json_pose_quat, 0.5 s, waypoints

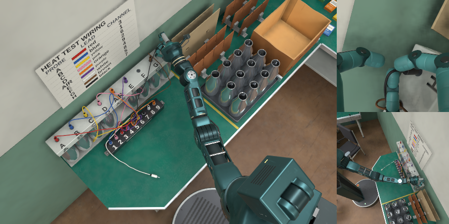R 694 -486 278, 79 -41 -45, -40 20 -89, 13, tips 0 -21 137, 10 6 135, -10 6 136. Base. Camera 204 224 1505, 21 -33 -92, -84 -54 1
{"arm": {"position": [0.694, -0.486, 0.278], "rotation": [0.270, -0.443, 0.727, -0.449], "gripper": 0.013, "thumb": [0.000, -0.021, 0.137], "index": [0.010, 0.006, 0.135], "middle": [-0.010, 0.006, 0.136]}, "base": [0.000, 0.000, 0.000]}

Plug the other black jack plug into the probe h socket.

{"arm": {"position": [0.693, -0.486, 0.264], "gripper": 0.006, "index": [0.005, 0.003, 0.133], "middle": [-0.005, 0.003, 0.133]}}
